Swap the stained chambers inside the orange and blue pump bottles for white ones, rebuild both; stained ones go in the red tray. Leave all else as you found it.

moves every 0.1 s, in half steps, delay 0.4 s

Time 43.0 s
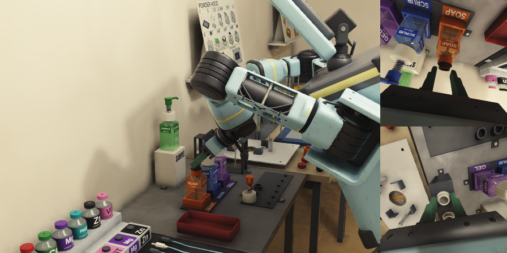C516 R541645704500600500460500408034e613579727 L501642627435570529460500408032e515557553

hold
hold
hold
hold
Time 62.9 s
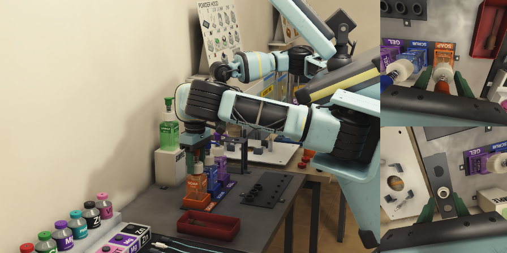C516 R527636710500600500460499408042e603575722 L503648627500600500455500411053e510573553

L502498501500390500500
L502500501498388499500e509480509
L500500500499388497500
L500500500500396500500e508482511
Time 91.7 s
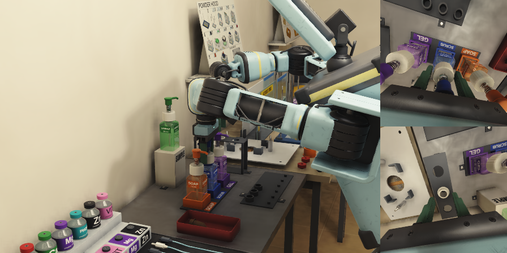C516 R527637710500600500460500408042e603575722 L512647649500600500455500411053e518576573

L500498500499612502500e500506500
L500500500500612500500
L499500502502612501500e498506499
L500502500501612503500
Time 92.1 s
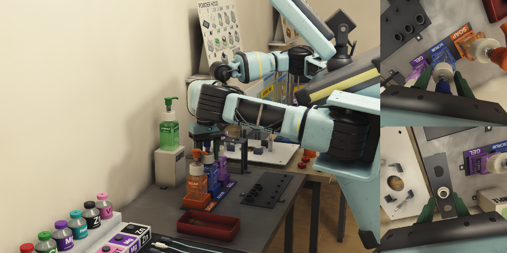C516 R527636710500600500460499408042e603575722 L512647649500600500403500474053e517579573

L500500500499612502500
L500500500500612500500e500506500
L500500500500614500500
L500500500502612501500
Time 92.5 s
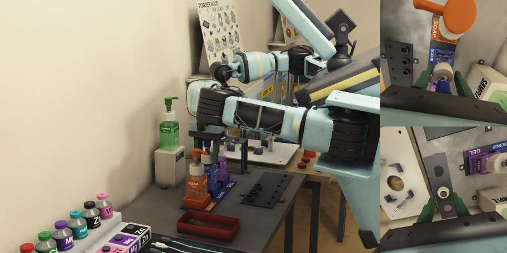C516 R527636710500600500460500408042e603575722 L512647649500600500416500554053e516581572

L500502500502612501500e498506499
L500500500501612503500
L500498500501612503500
L500500500500604500500e500504500
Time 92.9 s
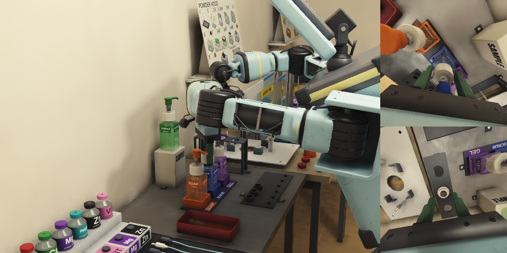C516 R527636710500600500460499408042e603575722 L512647649500600500483500599053e516582572

L500500500500566500500
L500500500500524500500
L500500500500504500500
L500500500500500500480
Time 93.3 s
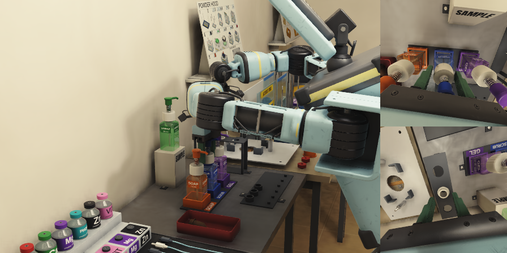C516 R527636710500600500460500408042e603575722 L513647649500600500561500579053e516584572

hold
hold
hold
L500500500500492500500
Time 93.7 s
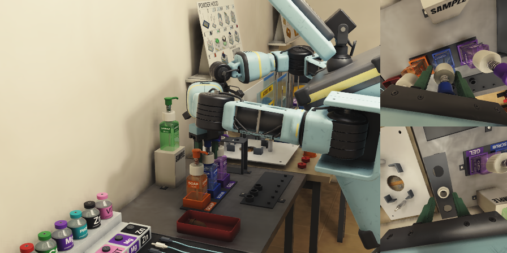C516 R527636710500600500460499408042e603575722 L512647649500600500582500557053e516584572

L500500500500454500500
L500498500500412500500e501494503
L500498500501392498500
L500498500501390498500e500490500
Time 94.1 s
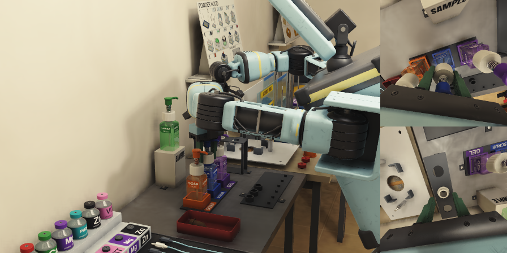C516 R527636710500600500460500408042e603575722 L512647649500600500582500557043e516584572

L502498501501388498500
L501498503500386500500
L501498503500388500500e502492501
L501498503501386498500
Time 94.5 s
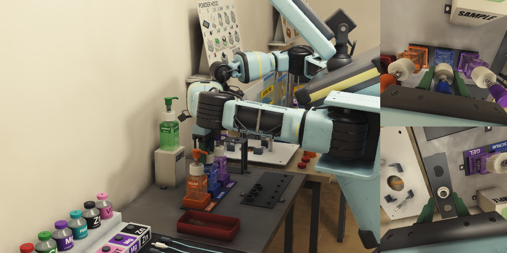C516 R527636710500600500460499408042e603575722 L512647649500600500541500591043e516584572

L500498500501388498500e500492500
L500500500501386498500
L499500502503388499500e500488500
L499500502502388501500
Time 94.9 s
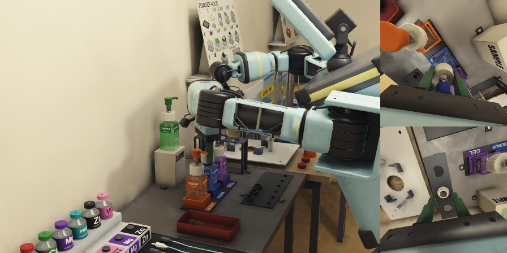C516 R527636710500600500460500408042e603575722 L512647649500600499460501592043e516582573

L499498502500388500500
L499498502500386500500e503488499
L499498502500388500500
L498498499500386500500e503484499
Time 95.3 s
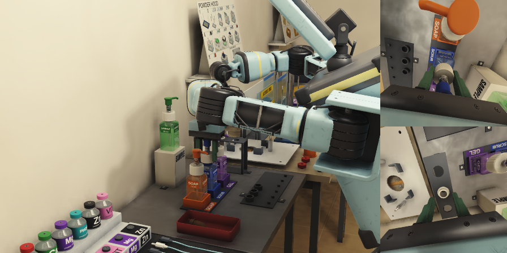C516 R527636710500600500460500408042e603575722 L513647649500600500405500532043e517580573

L498500499500386500500
L498500499500386500500e503486504
L500500500500388500500
L500498500499388502500e505482503
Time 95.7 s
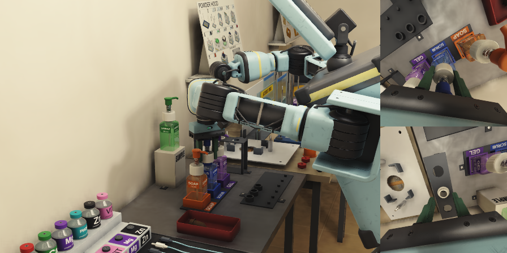C516 R527636710500600500460499408042e603575722 L513647649500600499412500452043e517578573

L498498499499386502500
L499500502500388500500e506484505
L499500502500386500500
L500498500500386500500e505482507
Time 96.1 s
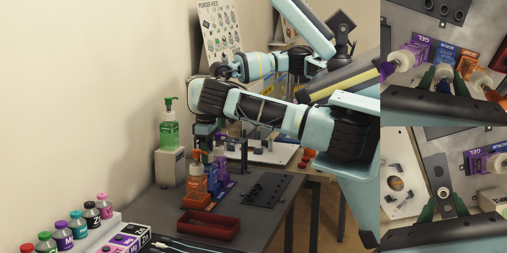C516 R527637710500600500460500408042e603575722 L513647649501600500476500403043e518576574

L498498499500386500500
L500498500500394500500e510480507
L502502501498434499500
hold
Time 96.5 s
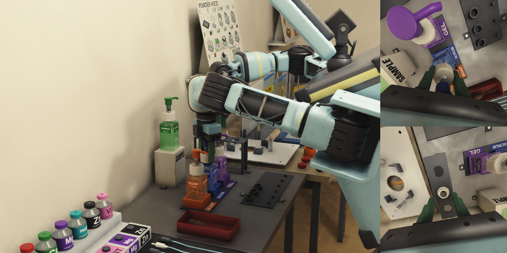C516 R527636710500600500460500408042e603575722 L513646649500600500556500417043e519572575

L500500500500496500500
hold
hold
L500498500500504500500
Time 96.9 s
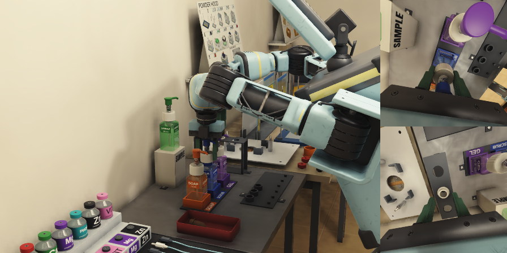C516 R527637710500600500460500408042e603575722 L512646649500600500596500472043e521569576

L500490500500516500500
L500478500500528500500
L501462498500532500500
L506450496500534500500
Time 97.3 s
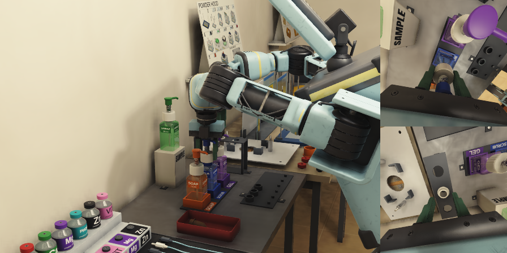C516 R527636710500600500460500408042e603575722 L512646649500600500597500474043e521569576

L529458486500534500500
L558476473500534500500e496466471
L576500464500534500500e495472473
L580514459500534500500e495480475
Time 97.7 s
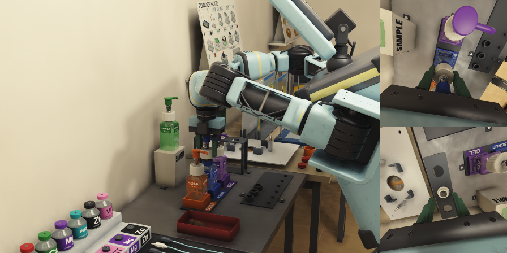C516 R527636710500600500460499408042e603575722 L512642649500600500591500458043e520568575

L576530455498534499500e493492479
L568540453498534499500e491500482
L556546459501534498500e491506487
L545542464501534498500
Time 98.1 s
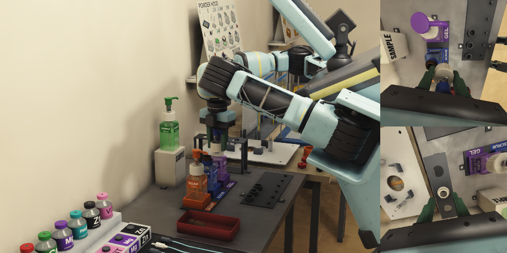C516 R527636710500600499460499408042e603575722 L523636644499600500578501437043e520561570

L531532473500534500500
L519518485500532500500
L507510495500520500500
L503504499
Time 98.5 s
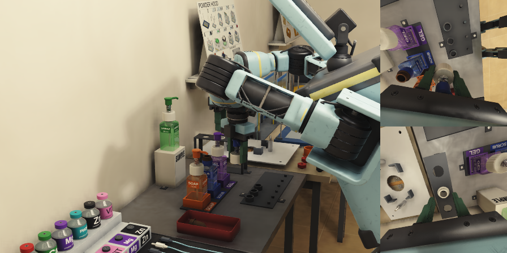C516 R527636710500600500460499408042e603575722 L537644635499600500559500419043e518560566

L500500500
hold
L500500500
L504512502
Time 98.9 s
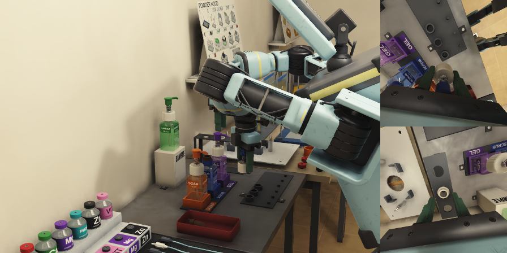C516 R527636710500600500460499408042e603575722 L542649631500600500540500408043e517563565

L509526504
L519550507
L522570509
L517576506e505538531
L507568504
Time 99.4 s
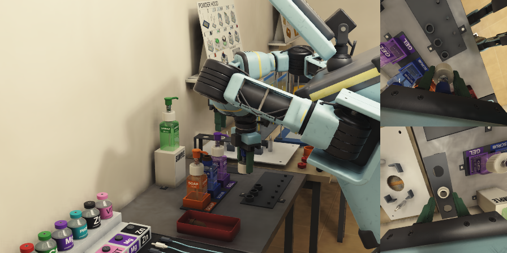C516 R527636710500600500460500408042e603575722 L543650631500600500540500408043e517563565

L502554501
L500544500
L500534500
L500526500
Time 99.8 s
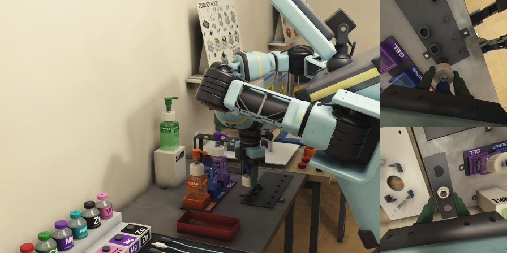C516 R527636710500600500460500408042e603575722 L546663633500600500540500408043e518571571

L501516498
hold
hold
hold
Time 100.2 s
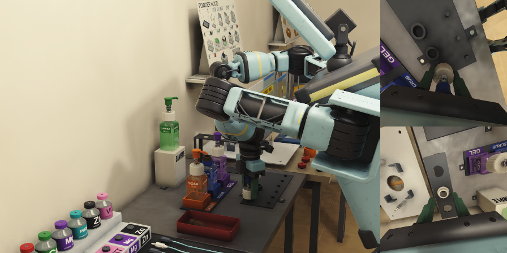C516 R527636710500600500460500408042e603575722 L547673633500600500540500408043e518577574

L499500502500500500511
hold
L500500500
hold
